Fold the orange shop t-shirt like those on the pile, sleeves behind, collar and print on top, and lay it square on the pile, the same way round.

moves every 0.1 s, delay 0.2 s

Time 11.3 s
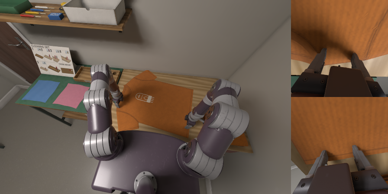C557 R591718328500600500530500595070e587591320 L443717374500600500470500405070e448595349

hold
R500501499 L500502499
R500502499 L500503499
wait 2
R500501499499500500493 L500502499500500500493
R500501499499500500490 L500501499500500500490
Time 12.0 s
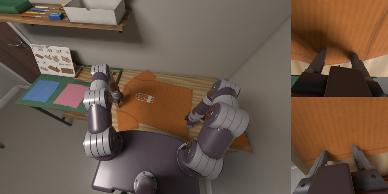C556 R591718328500600501530499595070e587591321 L444718374500600500470500405070e448596349

R500501499500500500490 L500501499500500500493
R499501499500500500496
hold
R500501498499500500497 L499501498500500500497
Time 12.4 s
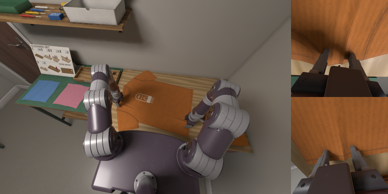C556 R591718328500600501530499595057e587591320 L444717374500600500470500405057e448595349

hold
hold
R499501499500500500500
R499501499500500500495 L500501499500500500495
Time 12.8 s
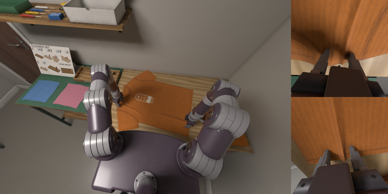C556 R591718328500600500530500595054e587591320 L443717374500600500470501405054e448595349

hold
hold
R500501498500500500493 L500501499500500500493
hold
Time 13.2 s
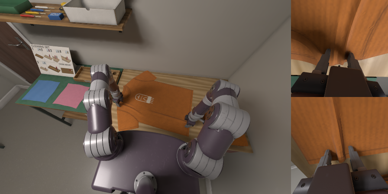C556 R591718328500600500530500595049e586591320 L443717374500600500470501405049e448595349

R500501498499500500497
R500501499499500500490
hold
R500501499500500500509
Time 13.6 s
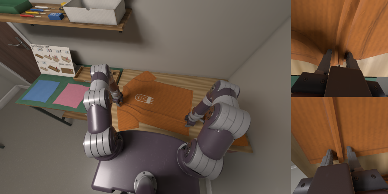C556 R591718328500600500530500595033e586591319 L443717374500600500470501405043e448595349

L500502499500501501492
hold
R500501500500500500493 L500501498500500500500
hold
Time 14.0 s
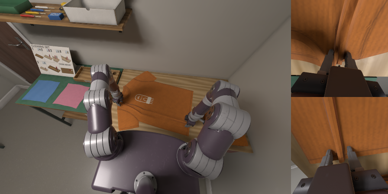C556 R591718328500600500530500595042e586591319 L443718375500600501469500405035e448595349

hold
R500501499
R500501499500500500493 L500502499499500500493
hold
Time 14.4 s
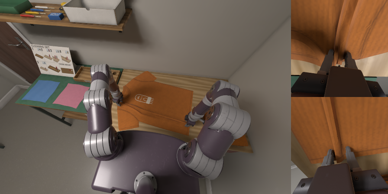C556 R591718328500600500530500595035e586591319 L443717374500600501470501405035e448595349

L500501498500500500500
hold
hold
hold
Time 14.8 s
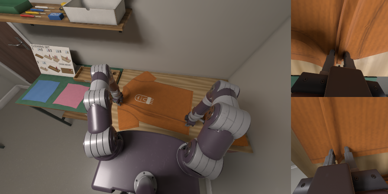C556 R591718328500600500530500595028e586591319 L443717374500600500470500405028e448595349

R500501499500500500493 L500502498500500500493
hold
hold
R500501499500500500497
R500501499500500500492 L500501498499500500492
